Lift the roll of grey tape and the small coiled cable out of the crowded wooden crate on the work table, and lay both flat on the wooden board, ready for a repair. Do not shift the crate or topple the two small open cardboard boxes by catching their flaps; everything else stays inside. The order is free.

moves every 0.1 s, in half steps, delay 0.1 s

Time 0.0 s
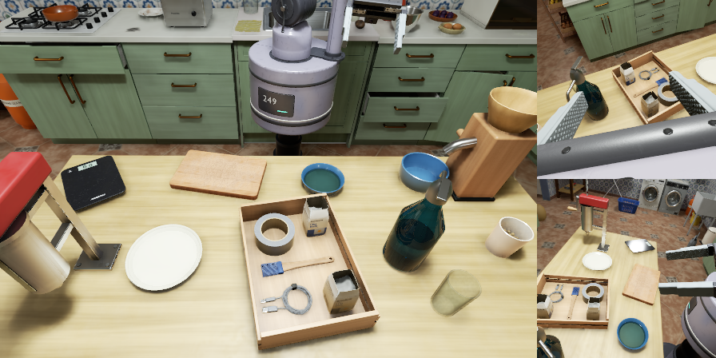C544 R561566427480549415402495520110e526481522

hold
R500504500
R500514500e500514500
R500528500e498530502
R500540500e500540500
R500550500e506542495
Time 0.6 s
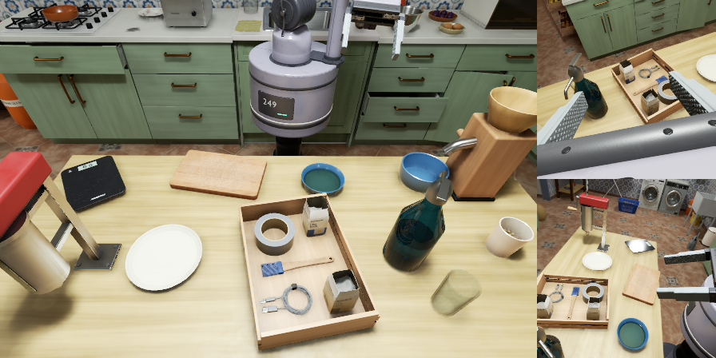C544 R561570427480549415402495520110e527484521

R500550500e506542495
R500544500e502540498
R500538500e498540500
R500538500e498540500
R500540500e500540500
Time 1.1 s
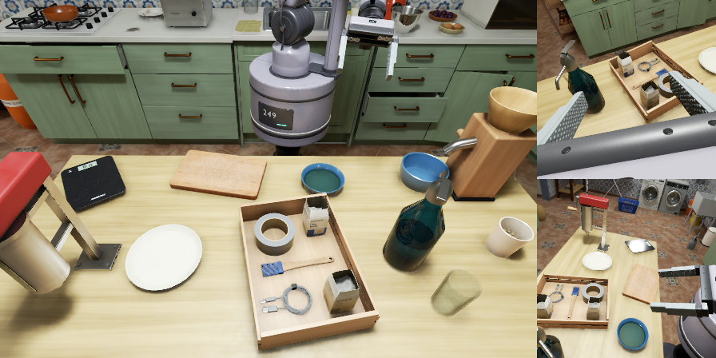C544 R561583427480549415402495520110e528495521

R500540500e500540500
R500540500e500540500
R500538500e500540500
R500536500e498540502
R500532500e494540505
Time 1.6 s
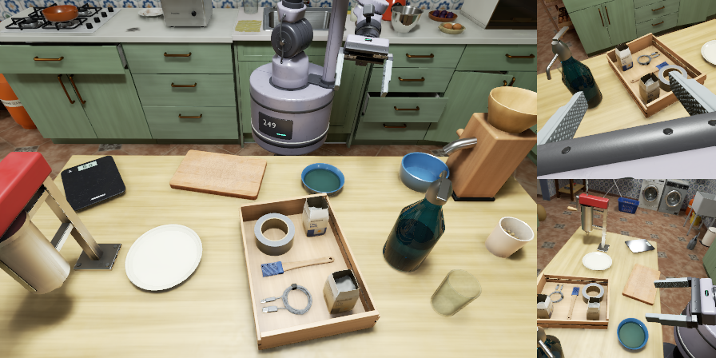C544 R561594427480549415402495520110e528506521

R500522500e491534507
hold
hold
hold
hold
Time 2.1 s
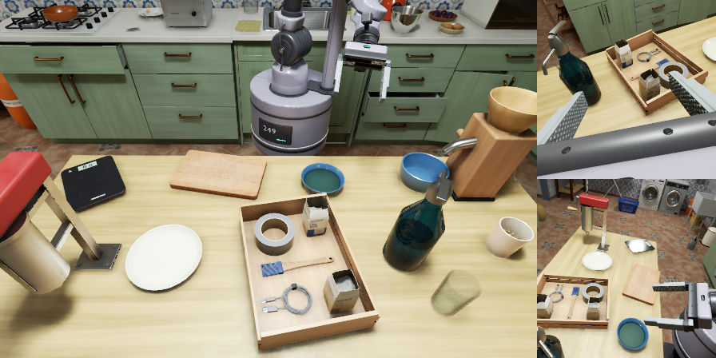C544 R561598427480549415402495520110e526513522

hold
R480512482504496502500
R458526464509492505500
R443534449513488507500
R436540442515488507487
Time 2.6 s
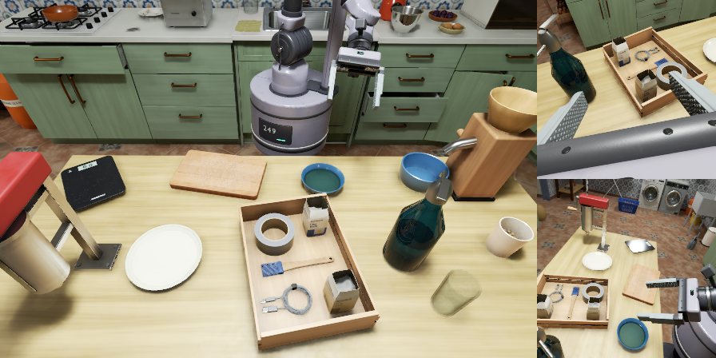C544 R555602422482553417402491516110e526513521

R430544440518488504500
R428546439520486502471
R430546438520486500500
R432550440520484500484
R432552440522482500500
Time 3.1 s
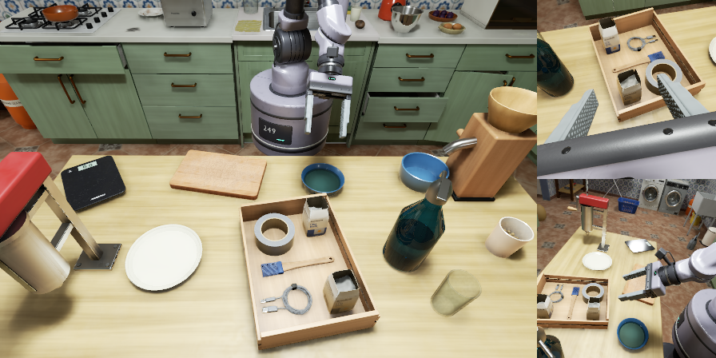C544 R536614405491567426401488500072e527514513

R432554442524480498484
R438556442522476498500
R442556443522472498496
R449556447520470498500
R455558454518470498500
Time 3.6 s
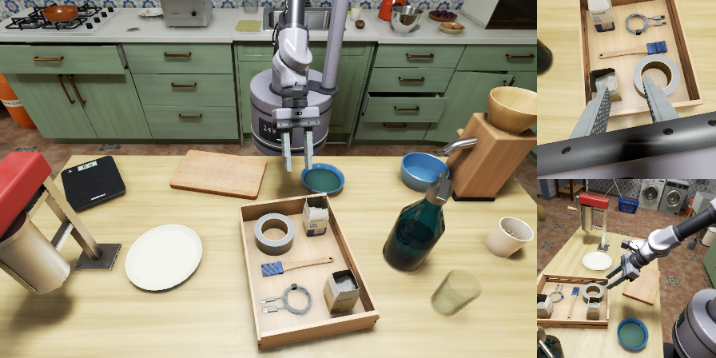C544 R519630389508582443403492475044e521520489

R468556463518472498500
R479552472516474498500
R488544483512478499500
R495534490508484499500
R500520496504490500500
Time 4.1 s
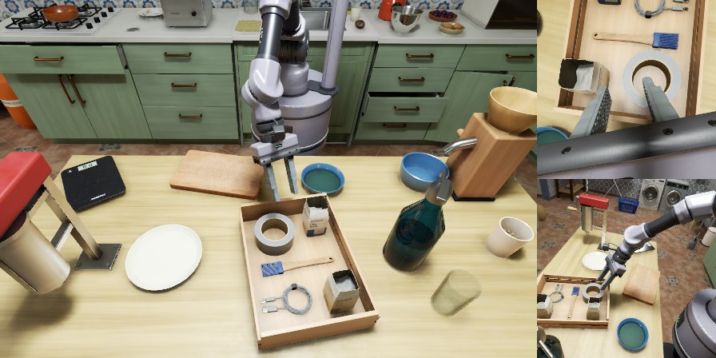C544 R512644381522589460412500452044e512533470

hold
hold
hold
R503526494
R507556489
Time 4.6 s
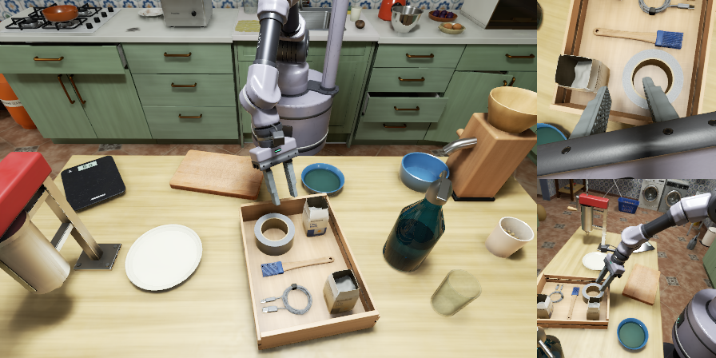C544 R513646380523589461414500449044e511535467

R511576485
R510580483
R509574485
R507562487
R505546491
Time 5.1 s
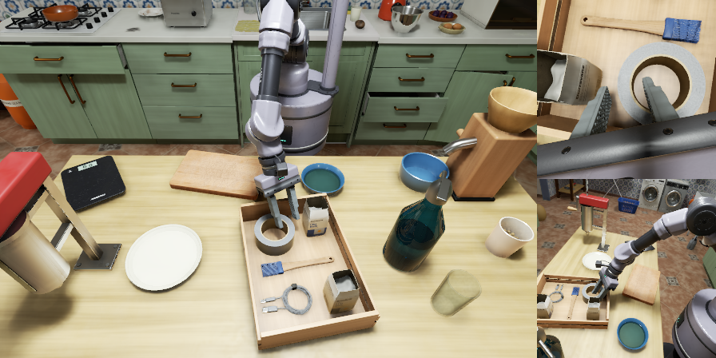C544 R515667377524589462414501449044e510546457

R503532494
R502516496
hold
hold
R500500500500500500460
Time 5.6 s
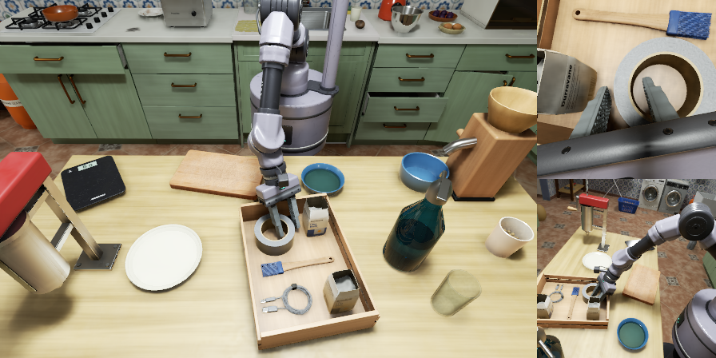C544 R516673375523589461414500449044e510552453

R500500500500500500460
R500500500500500500460
hold
hold
R500500500500500500477
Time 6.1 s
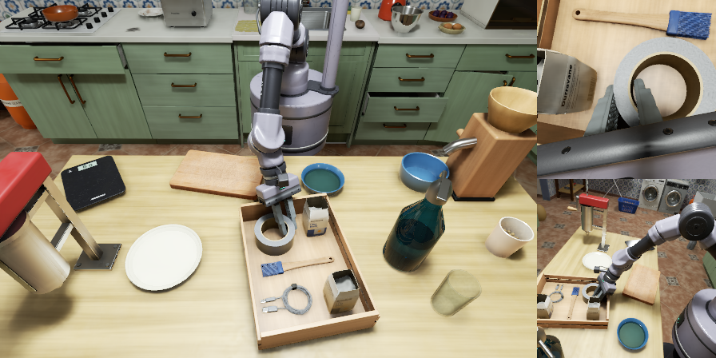C544 R516673375523589461414500449023e510552453

R500496500
R500482500
R500464500
R500446502
R500432500
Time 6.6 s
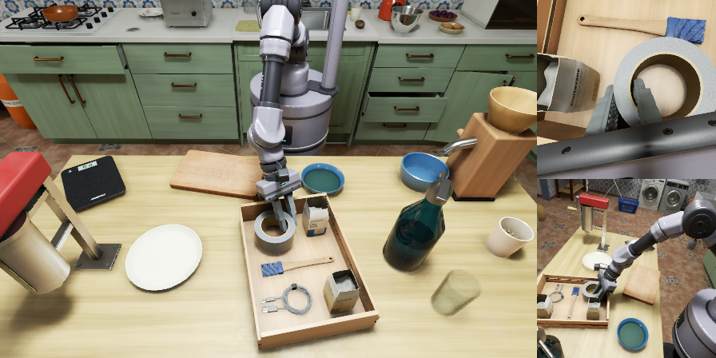C544 R516667375523589461414500449023e510549455

R500424500
R498424502
R493434507
R489450511
R493474507
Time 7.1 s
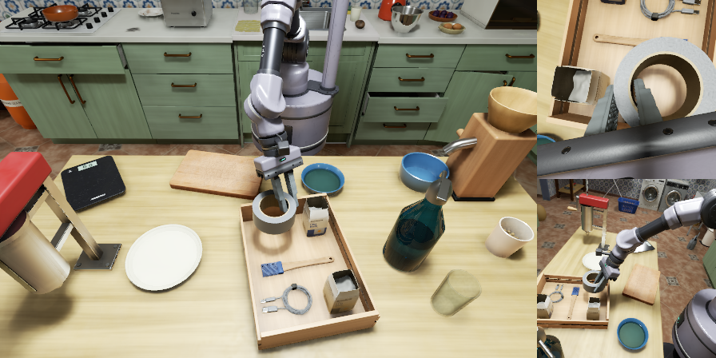C544 R515648377523589461414500449023e512538463

R498492502
hold
hold
R484490518496508496500
R465484536493514493500
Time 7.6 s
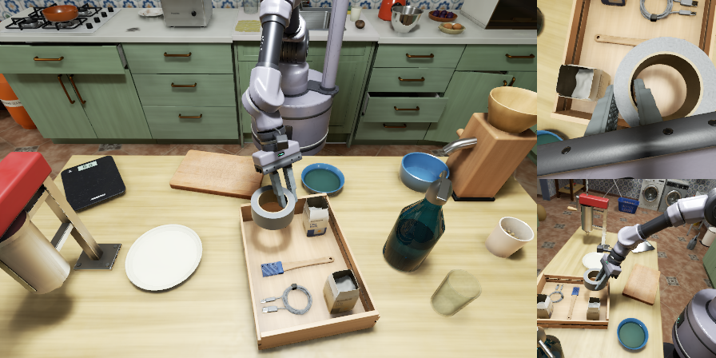C544 R514646378524589461414501450023e512537465

R451490553495520490500
R442504564495526488500
R436512568495528490500
R433512573497530494500
R431514573498534498500
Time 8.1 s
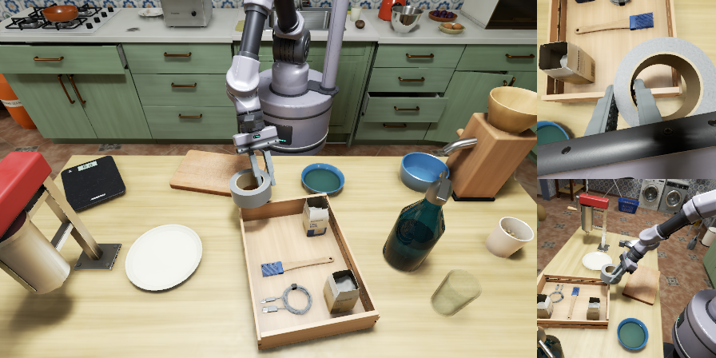C544 R499645394521584450405507471023e505529476

R429514573498534500500
R429516575500534502500
R429518575502534504500
R429522575507534505500
R429528573509532507500
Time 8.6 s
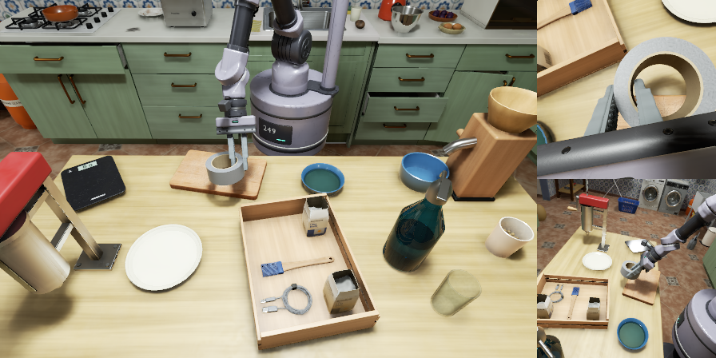C544 R479649415504583444400506503023e500525487

R434536567511528507500
R443544558513526505500
R454550545515522505500
R467552531512514503500
R479548516508508501500
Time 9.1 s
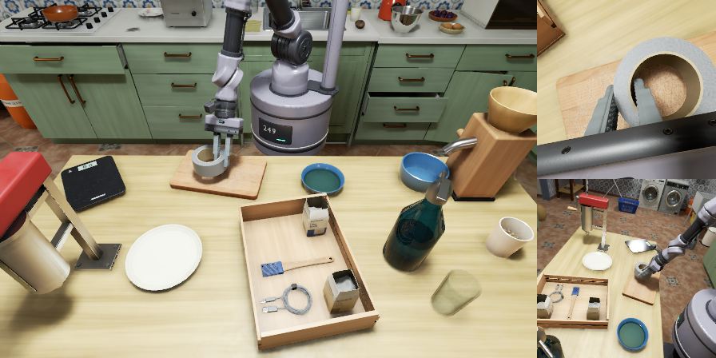C544 R463661431488588454404501527023e493527487

R486540505
R494528499500500502500
R498516498
R500508500
hold
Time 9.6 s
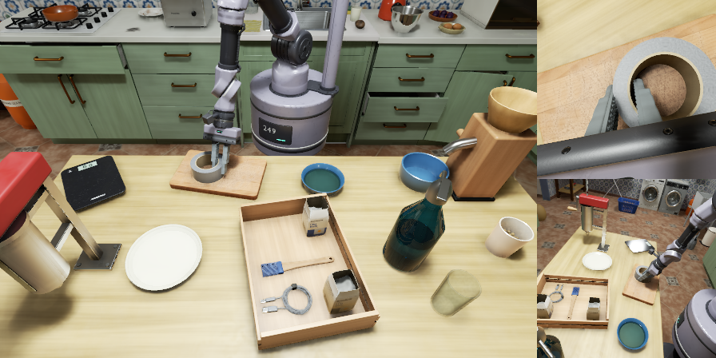C544 R461669433486589457404499529022e487533482

hold
hold
R500502498498500498520
hold
hold
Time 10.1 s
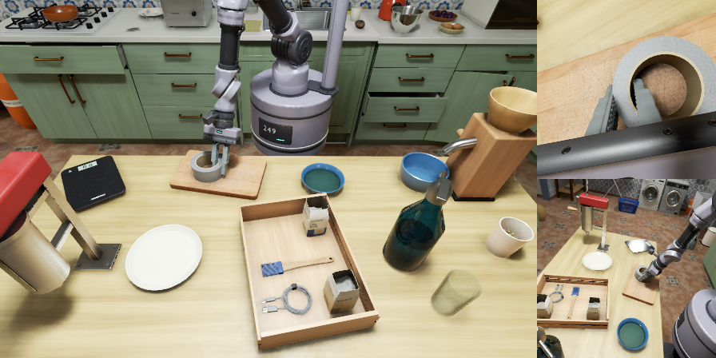C544 R461670433487589457404500529022e487533481

R500502498498500500500
hold
hold
R502484504
R503458510
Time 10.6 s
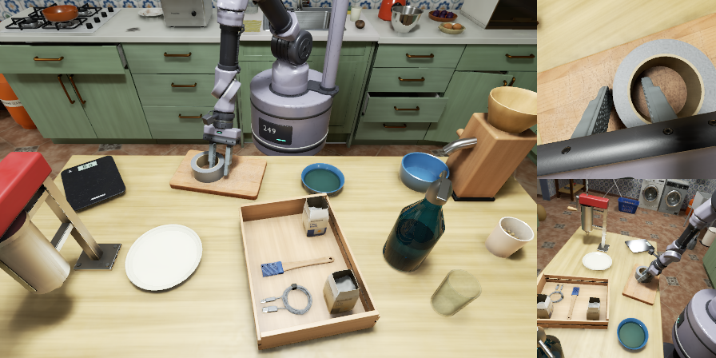C544 R461670433487589457404500529042e487534481

R512438501498498500500
R526428475494492501500
R541434448490484499500
R551454423485476495500
R555470406483470494497
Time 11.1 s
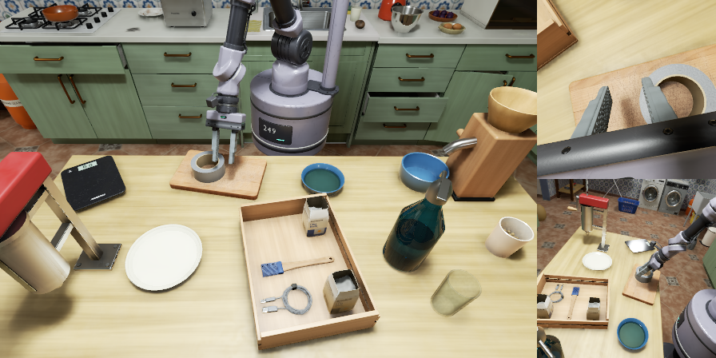C544 R468653426490586451402501521042e497524490

R559478402483468492500
R561482402485468491500
R561484402485468491500
R561490402487468491500
R559492402487466493497
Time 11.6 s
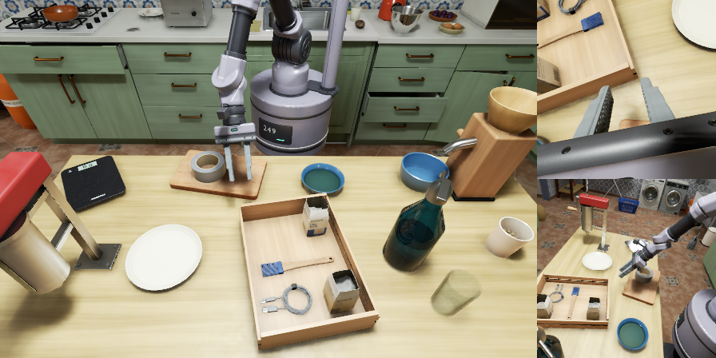C544 R484648399512579441401509491039e499528481

R559494402489466493494
R559496402491468493500
R559500402492468497500
R557504404490468499500
R557508404490470499495
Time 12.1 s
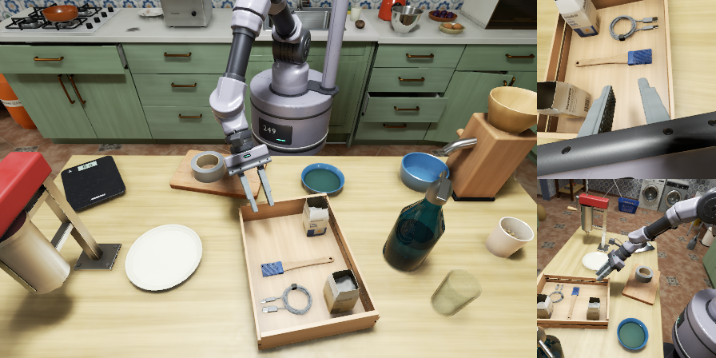C544 R500647372533575442409511461033e499540466

R555510404492470501500
R555516404492470505500
R553524406491472507500
R550532413491476507500
R545540421493484507500
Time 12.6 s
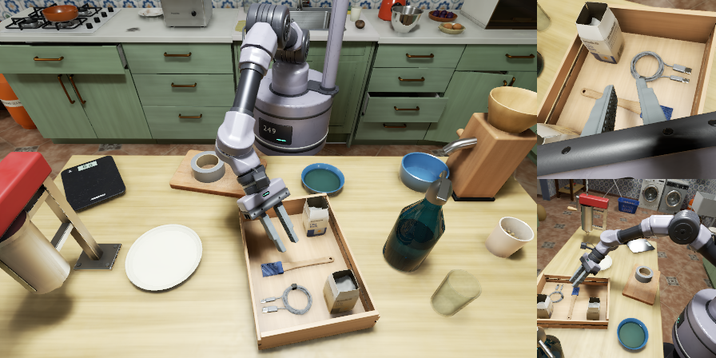C544 R514652346546573450423504436028e502561449

R534544438494492505500
R520548462
R510538479496500500500
hold
R502504498
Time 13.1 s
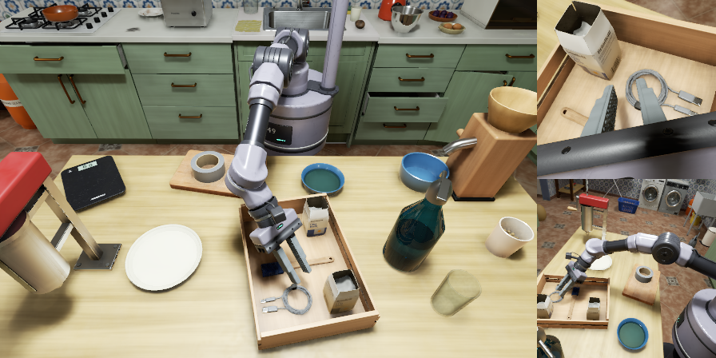C544 R521662335546574451427500431028e505583441

hold
hold
R507522493
R513542487
R515548485
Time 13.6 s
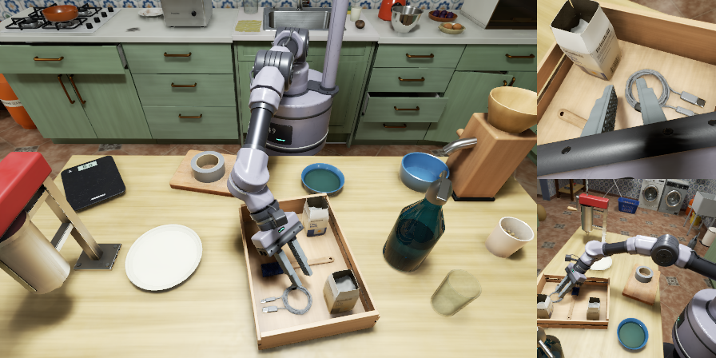C544 R522666334546573451427500432028e506585440

R513544487
R509534491
R507524493
R504514496
hold
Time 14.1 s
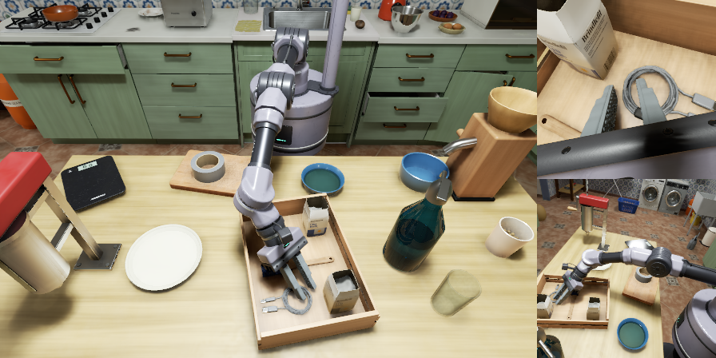C544 R524675331546573451427500432028e507599439

hold
R500504498500500500472
hold
hold
hold
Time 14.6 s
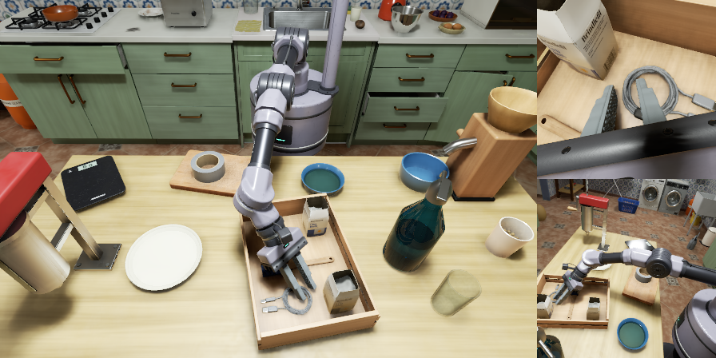C544 R524675331547573450427500431022e507600439

hold
hold
R500500500
R502484502
R504464504
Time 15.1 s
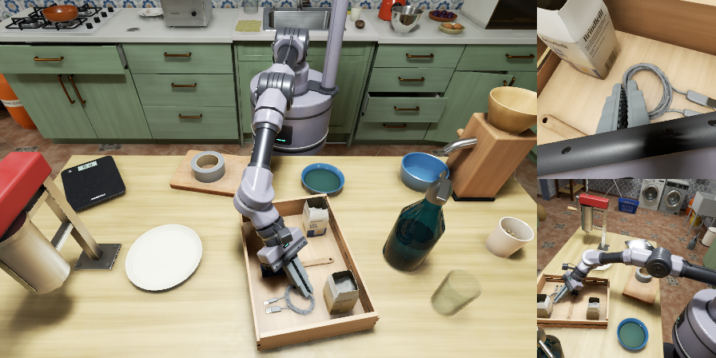C544 R524675331547573450427500432006e507600439

R505442510
R503428514
R502420522
R499422530
R496436537
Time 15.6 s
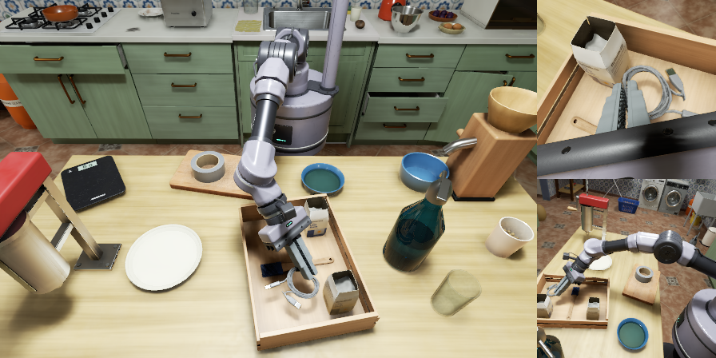C544 R525657334546573450427499432006e508580441

R494456537
R494478525
hold
R500500500
hold
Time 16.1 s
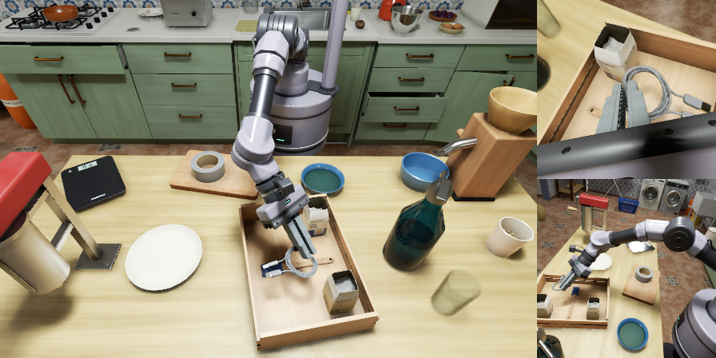C544 R524649341547573450427500432006e508566446

hold
hold
hold
hold
hold
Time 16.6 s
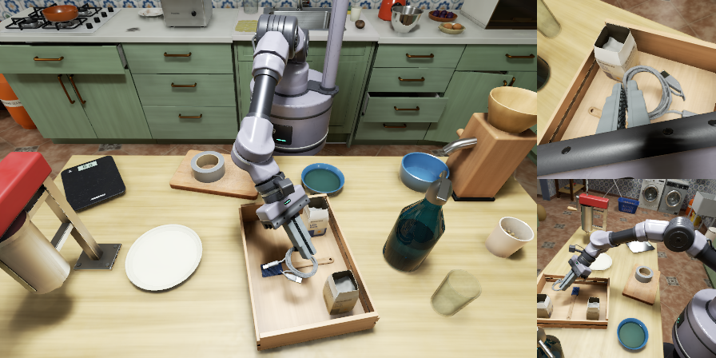C544 R524649341547573450427500432006e508566446

R495494511504508498500
R490488523508518497500
R485486536510524497500
R484488542512528497500
R480494546514532497500
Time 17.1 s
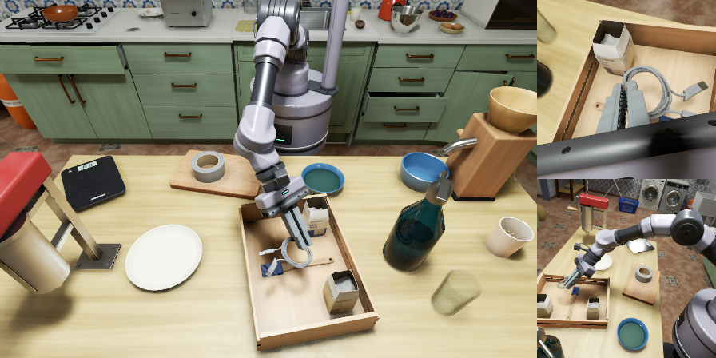C544 R522646346541575448418505443006e508558449

R479498548514534497500
R477500550514534499500
R475500553512534499500
R475500555510534499500
R475502555510534499500
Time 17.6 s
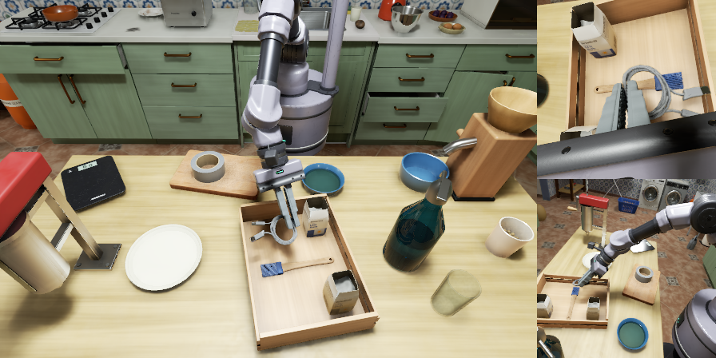C544 R515645360526579445404513474006e510544459

R473502557510534501500
R473502557508536501500
R474502559506536501500
R474502561504536504500
R472502563504536504500
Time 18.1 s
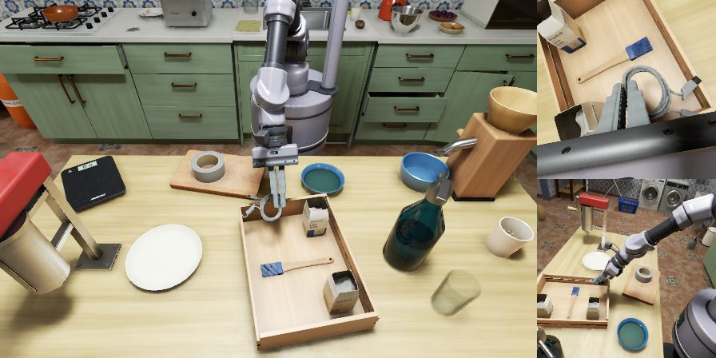C544 R508645376507583444401514508006e513533469

R470504563502536504500
R468506565503536506500
R469506569501536506500
R469506571499536506500
R469506571497536506500
